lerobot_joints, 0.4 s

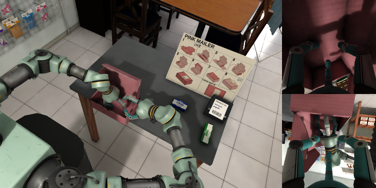R joints 63 56 -72 101 -67 54 33, 501 -133 948, 11 88 -46, -91 28 32, 57, tips 0 -36 147, 32 18 147, -32 18 147. L joints 78 14 -94 93 -142 83 83, 544 -35 829, 30 -19 -94, 89 41 20, 64, tips 0 36 147, 31 -20 146, -39 -26 147. Torso joints 342. Base. Camera 30 -412 1753, 55 26 -80, 51 -86 7
{"right_j1.pos": 63.2, "right_j2.pos": 56.5, "right_j3.pos": -71.6, "right_j4.pos": 101.2, "right_j5.pos": -66.8, "right_j6.pos": 53.8, "right_j7.pos": 33.3, "right_grip.pos": 40, "right_thumb_x.pos": 0.0, "right_thumb_y.pos": -36.2, "right_thumb_z.pos": 146.8, "right_index_x.pos": 31.9, "right_index_y.pos": 18.4, "right_index_z.pos": 146.6, "right_middle_x.pos": -31.6, "right_middle_y.pos": 18.1, "right_middle_z.pos": 146.8, "left_j1.pos": 78.2, "left_j2.pos": 14.3, "left_j3.pos": -94.5, "left_j4.pos": 93.4, "left_j5.pos": -142.4, "left_j6.pos": 82.9, "left_j7.pos": 83.4, "left_grip.pos": 45, "left_thumb_x.pos": 0.0, "left_thumb_y.pos": 35.5, "left_thumb_z.pos": 146.8, "left_index_x.pos": 31.4, "left_index_y.pos": -19.6, "left_index_z.pos": 145.7, "left_middle_x.pos": -39.2, "left_middle_y.pos": -26.0, "left_middle_z.pos": 147.3, "t1.pos": 342.2, "forward.pos": 0.0, "left.pos": 0.0, "turn_left.pos": 0.0}

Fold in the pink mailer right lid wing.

{"right_j1.pos": 63.2, "right_j2.pos": 56.5, "right_j3.pos": -71.6, "right_j4.pos": 101.3, "right_j5.pos": -66.8, "right_j6.pos": 53.8, "right_j7.pos": 33.3, "right_grip.pos": 40, "right_thumb_x.pos": 0.0, "right_thumb_y.pos": -36.1, "right_thumb_z.pos": 146.8, "right_index_x.pos": 31.4, "right_index_y.pos": 17.9, "right_index_z.pos": 147.1, "right_middle_x.pos": -31.9, "right_middle_y.pos": 17.8, "right_middle_z.pos": 146.7, "left_j1.pos": 78.5, "left_j2.pos": 10.8, "left_j3.pos": -93.1, "left_j4.pos": 89.0, "left_j5.pos": -143.7, "left_j6.pos": 91.8, "left_j7.pos": 96.5, "left_grip.pos": 78, "left_thumb_x.pos": 0.0, "left_thumb_y.pos": 49.9, "left_thumb_z.pos": 146.7, "left_index_x.pos": 77.2, "left_index_y.pos": -46.1, "left_index_z.pos": 137.9, "left_middle_x.pos": -44.2, "left_middle_y.pos": -26.0, "left_middle_z.pos": 146.3, "t1.pos": 342.1, "forward.pos": 0.0, "left.pos": 0.2, "turn_left.pos": 0.0}
